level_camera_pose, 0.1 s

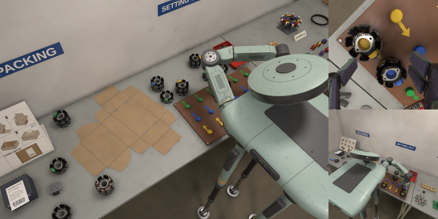R 595 1131 977, 0 100 0, -99 0 11, 93. Base. Camera 1225, 0 82 58, 100 0 0
R649783494500600500401500511093 B500500500

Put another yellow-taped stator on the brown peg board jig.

R636781503500600501400500497093
